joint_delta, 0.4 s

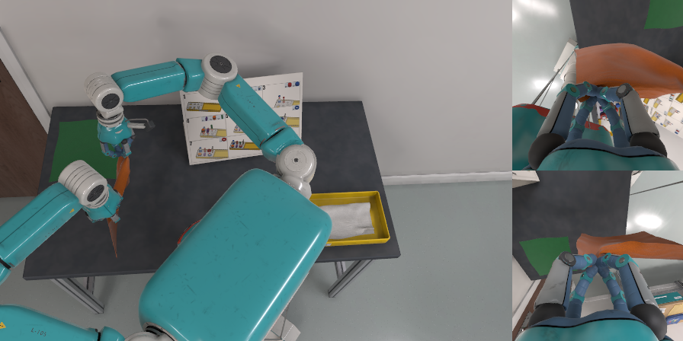R joints 93 36 -59 86 103 -101 -9, 446 -69 1175, -8 11 -99, 16 98 9, 4, tips 0 -11 120, 5 0 118, 0 6 119, -6 0 119. L joints 106 49 -73 117 -71 82 82, 347 70 1176, 7 -11 -99, 98 -15 9, 0, tips 0 4 118, 7 0 120, 0 -7 120, -6 0 119. Torso joints 521. Base. Camera -127 243 2167, 23 -43 -87, -81 -59 8

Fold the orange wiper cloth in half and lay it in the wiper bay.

R499499499494498500494496t500515490i483500487m500480486r519500486 L500497498495497501497500t500488491i477500482m500524481r522500482 B466501508
